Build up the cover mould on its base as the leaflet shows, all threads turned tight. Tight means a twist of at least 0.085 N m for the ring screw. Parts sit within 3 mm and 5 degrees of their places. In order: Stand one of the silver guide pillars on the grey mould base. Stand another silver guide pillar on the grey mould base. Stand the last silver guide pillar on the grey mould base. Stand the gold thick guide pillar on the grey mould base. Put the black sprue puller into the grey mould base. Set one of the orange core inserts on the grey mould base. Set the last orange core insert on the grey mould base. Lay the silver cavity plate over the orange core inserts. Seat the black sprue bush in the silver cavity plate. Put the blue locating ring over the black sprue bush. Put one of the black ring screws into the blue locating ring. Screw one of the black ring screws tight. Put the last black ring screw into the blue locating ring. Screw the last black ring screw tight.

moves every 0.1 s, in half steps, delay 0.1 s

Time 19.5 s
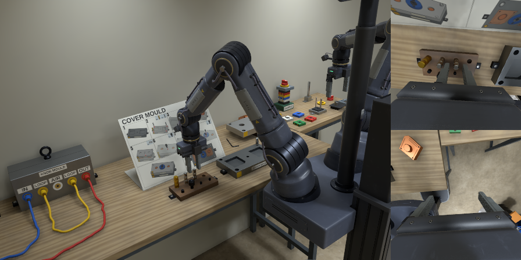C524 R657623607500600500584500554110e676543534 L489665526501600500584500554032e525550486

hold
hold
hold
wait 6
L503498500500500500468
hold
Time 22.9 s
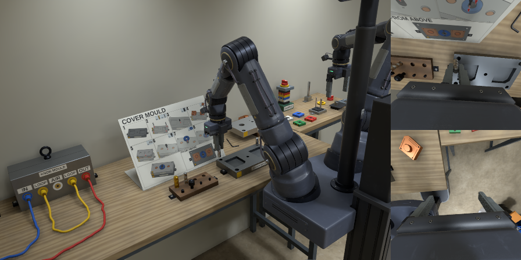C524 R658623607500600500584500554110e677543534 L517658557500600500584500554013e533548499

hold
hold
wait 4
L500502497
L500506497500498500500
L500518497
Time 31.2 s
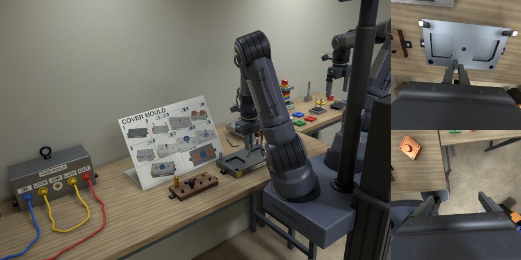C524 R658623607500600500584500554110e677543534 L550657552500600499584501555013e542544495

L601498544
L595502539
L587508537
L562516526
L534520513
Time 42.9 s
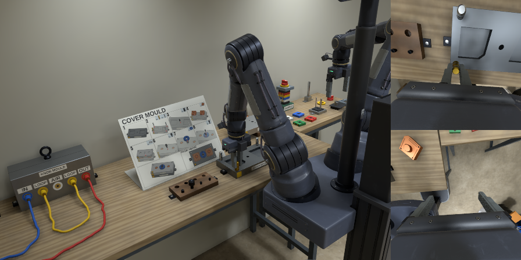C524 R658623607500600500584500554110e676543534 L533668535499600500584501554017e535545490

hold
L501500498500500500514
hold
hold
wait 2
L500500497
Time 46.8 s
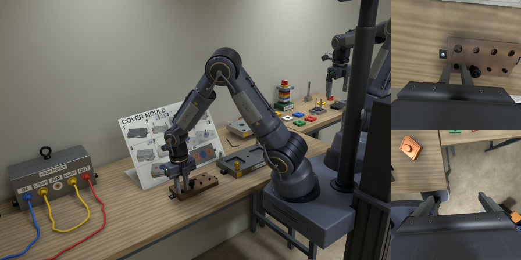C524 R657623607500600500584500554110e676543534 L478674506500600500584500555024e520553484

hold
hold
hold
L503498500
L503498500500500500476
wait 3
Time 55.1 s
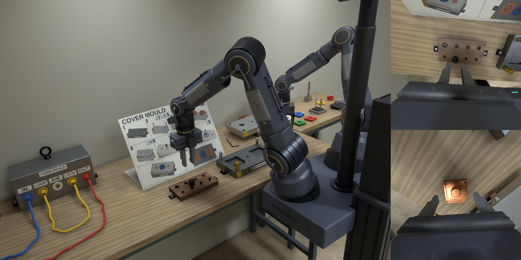C524 R597667613500600500403500524086e653560587 L485650514500600501584500554025e534545472

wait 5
R504498498 L503498500
hold
L503498500
hold
hold
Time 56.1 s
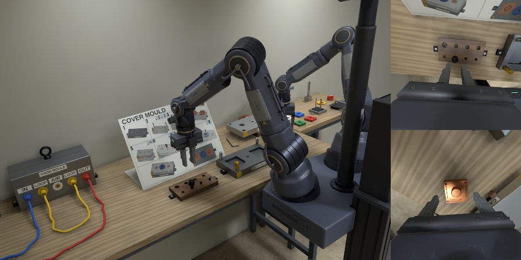C524 R597666613500600500403500523086e654560587 L486650514500600500584500555025e534545472

R501512498500502500500
R502524501
R502536501500502500500
R502536501
R501534498500502500500
R501522498
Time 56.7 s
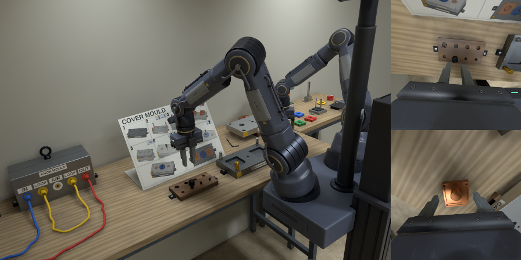C524 R597673614500600500403500525086e651562590 L486650514500600500584500554025e534545472

R501512498
hold
hold
R501498498500500500460
R501498498500500500460
R501498498502500501460
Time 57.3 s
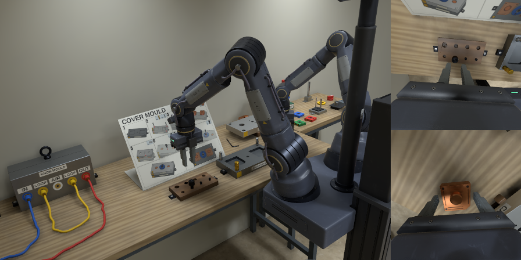C524 R597676614500600500403500525086e650564592 L486650514500600500584500555025e534545472

R501498498502500501460
R503498500501500498460
R503500500501500498490
R503500500500500500490
R503500500500500500490
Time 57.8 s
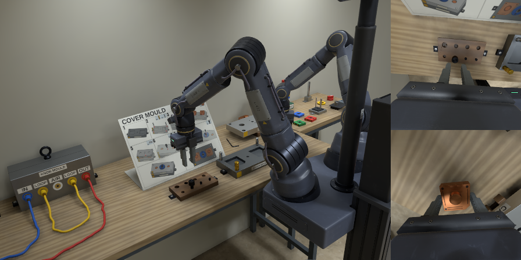C524 R597676614500600500403500525068e650564592 L486650514500600500584500555025e534545472

hold
hold
hold
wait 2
R501474498
R498448496
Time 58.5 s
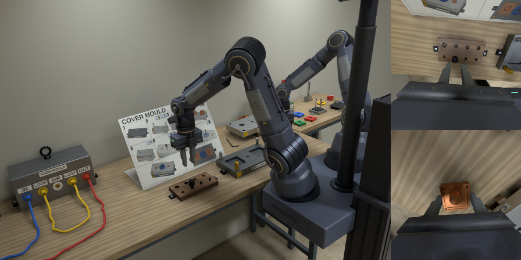C524 R597676614500600500403500525068e650564592 L486650514500600500584500554025e534545472

R486412488
R477392475502504501500
R465404465502530501500
R455434454500558500500 L501500498
R441462442500574500500
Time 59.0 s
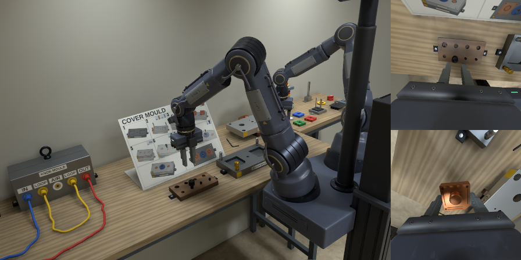C524 R592656608500600500408500538068e653556583 L486649514500600500584500555025e534545472

R432476432500580500500
R426488424500582500500
R423492424500582500500
R423494424500582500500
R425494425500580500500
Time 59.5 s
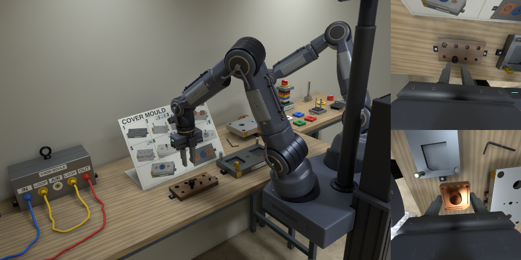C524 R574653591501600500455500589068e640553577 L486650514500600500584500555025e534545472

R426494424500580500500
R426494424500580503500
R423494421500582503500
R426494424502582501500
R426494424500584500500
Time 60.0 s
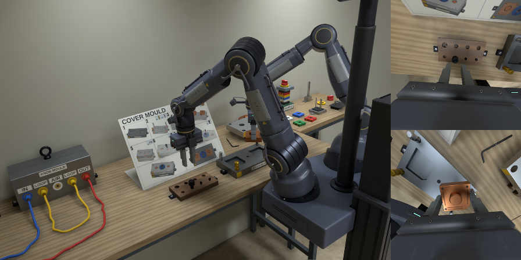C524 R554653572500600500523500597068e622553569 L486650514500600500584500555025e534545472

R429496426500582500500
R437504436499580502500e438518455
R447516445500576503500e444520458
R458532457502554501500
R470544467500524500500
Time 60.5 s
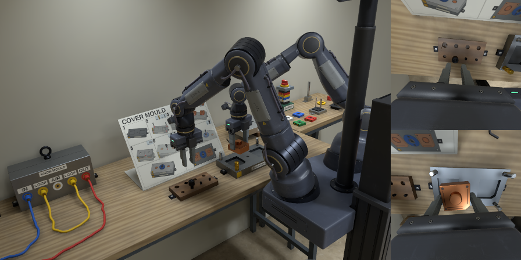C524 R537657555500600500580500560068e605556556 L486650514500600500584500555025e534545472

R483546480499508502500
R494538492
R501518498
hold
hold
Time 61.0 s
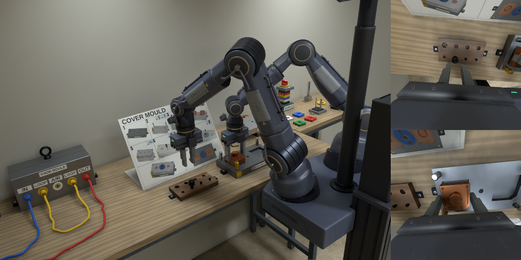C524 R533667551500600500584500554068e597562553 L486650514500600500584500554025e534545472

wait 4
R503496503
R503500505
R503512505
R502522501
R503516500
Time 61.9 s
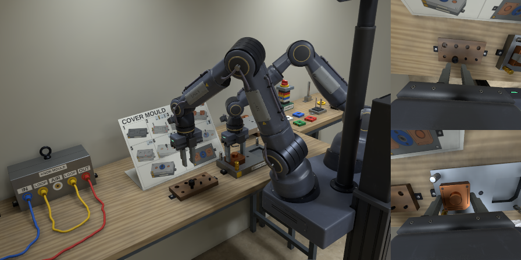C524 R533669552500600500584500554068e596562553 L486650514500600500584500555025e534545472

R503506500
hold
hold
R503500500502498501515
hold
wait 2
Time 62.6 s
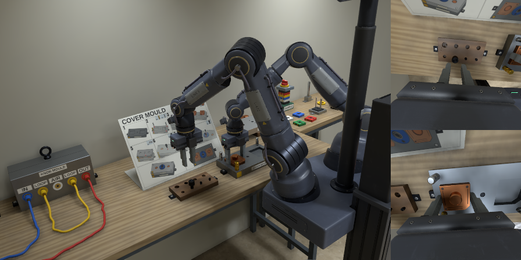C524 R533671552500600500584500555068e595563554 L486650514500600500584500554025e534545472

hold
hold
hold
hold
R504474501
R506450508500500500503
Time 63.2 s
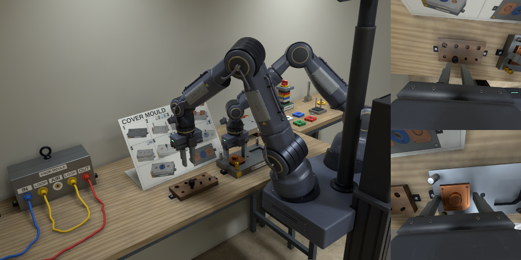C524 R533671552500600500583500555083e595563553 L486650514500600500584500554025e534545472

R510438538
R518444571503498500500
R525462597504496501500
R528482606505494504500
R530494613505494504500
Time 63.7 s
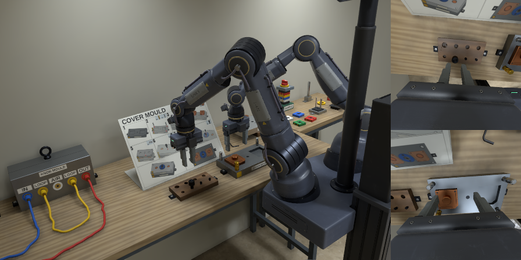C524 R536659564499600502583500556086e603559558 L486650514500600500584500554025e534545472

R529498611503496503500
R527498613503496503500
R529498611506494502500
R527498610506494502500
R527498613505494504500
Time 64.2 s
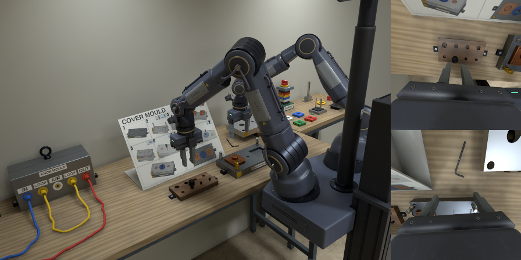C524 R543659593497600505580500560086e610560570 L486650514500600500584500554025e534545472

R529500611503496503500
R530500613503496503500
R530498613505496504500
R529498611505494504500
R529498611505494504500
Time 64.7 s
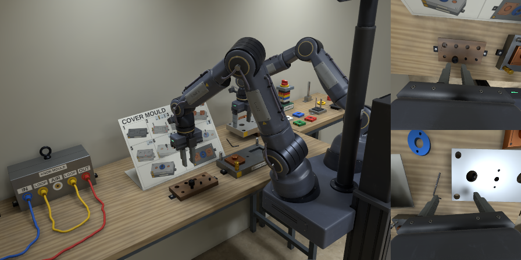C524 R550659622494600507577500564086e615566582 L486650514500600500584500555025e534545472

R527498610505494504500
R527498610505496504500
R529498611503496503500
R527500610503494503500
R527504610505494504500
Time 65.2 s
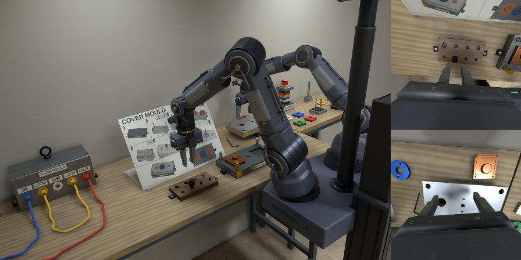C524 R557658650491599510574500567086e617577594 L486650514500600500584500555025e534545472

R525514597505496504500
R522524585505496504500
R514532554
R508532528
R502518507
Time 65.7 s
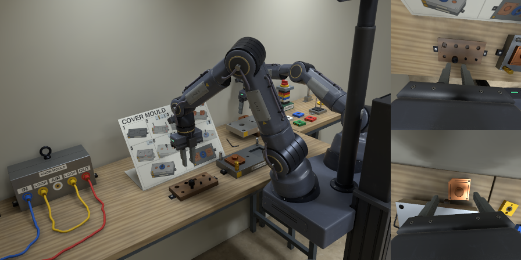C524 R562663673488599512571500570086e615596603 L486650514500600500584500555025e534545472

R503506500
hold
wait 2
R501498498
hold
hold
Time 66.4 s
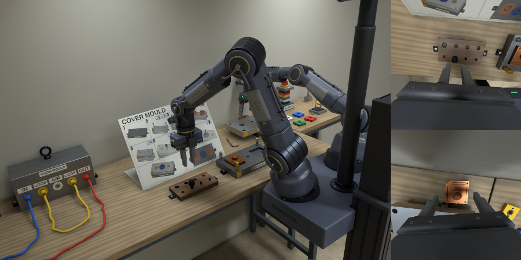C524 R562666675488598512571500570086e615598604 L486650514500600500584500555025e534545472

R502510501500508500500
R502524504500516500500
R502534504500518500500
R503536503500514500500
R503534500
R503524500
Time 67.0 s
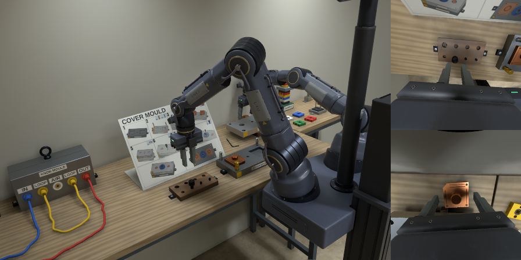C524 R562672676489599513578500562086e613602604 L486650514500600500584500555025e534545472

R503512497
hold
hold
R501498498500500500460
R501498498500500500460
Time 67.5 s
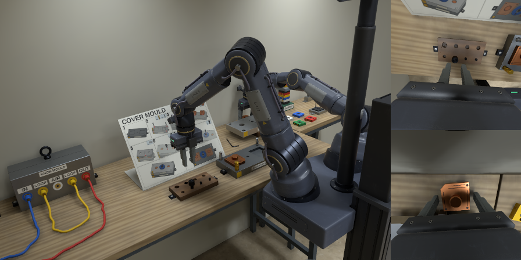C524 R562676676489599513579500562086e613603605 L486650514500600500584500555025e534545472

R501498498500500500460
hold
hold
R503498497502500501460
R503498497502500501490
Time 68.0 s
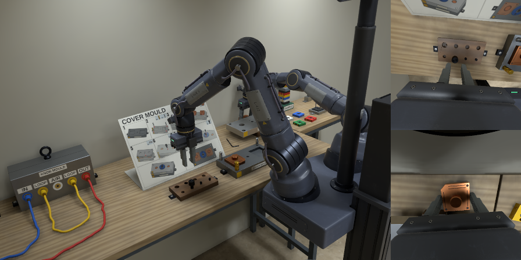C524 R562676676489599513579500562068e613603605 L486650514500600500584500555025e534545472

R503500497500500500490
R501500498500500500490
hold
hold
hold
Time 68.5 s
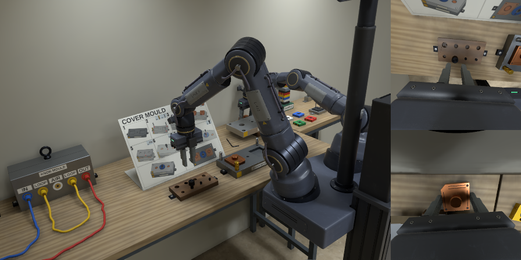C524 R562676676489599513579500562068e613603605 L486650514500600500584500555025e534545472

hold
R503474497
R503444497
R501402490
R500376479502498501500
R500382460502480501500
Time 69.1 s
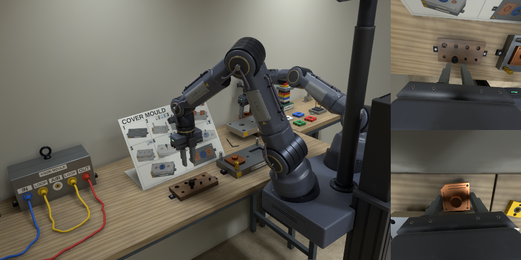C524 R562668675489599513579500562068e614598604 L486650514500600500584500555025e534545472

R499406446500458500500
R500436429500436500500
R499456418500422500500
R500476408500418500500
R499486402500416500500e549456486
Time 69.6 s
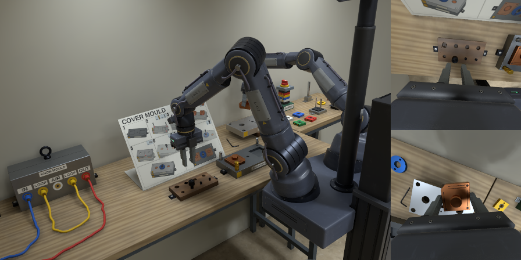C524 R562648661485599508548500588068e622578597 L486650514500600500584500554025e534545472

R500492398500418500500
R500494398500418500500
R502494399500418500500
R500494398499418502500
R502492399499418502500
